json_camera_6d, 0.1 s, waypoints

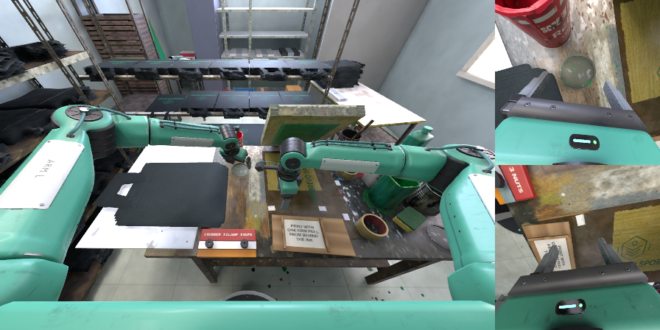R 128 116 610, 0 71 71, -1 -71 71, 80. L -46 -10 794, 14 44 89, 91 29 -29, 110. Base. Head 0 45. Camera 622, 0 -70 -71
{"right": {"position": [0.128, 0.116, 0.610], "rotation": [-1.000, 0.010, -0.005, -0.011, -0.707, 0.707], "gripper": 0.080}, "left": {"position": [-0.046, -0.010, 0.794], "rotation": [0.385, -0.852, 0.356, 0.912, 0.291, -0.288], "gripper": 0.110}, "base": [0.000, 0.000, 0.000], "head": [-0.001, 0.784]}

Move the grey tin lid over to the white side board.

{"right": {"position": [0.129, 0.115, 0.611], "rotation": [-1.000, 0.001, -0.014, -0.011, -0.707, 0.707], "gripper": 0.080}, "left": {"position": [-0.036, 0.004, 0.822], "rotation": [0.390, -0.849, 0.356, 0.910, 0.294, -0.294], "gripper": 0.110}, "base": [-0.001, 0.000, 0.000], "head": [-0.016, 0.780]}
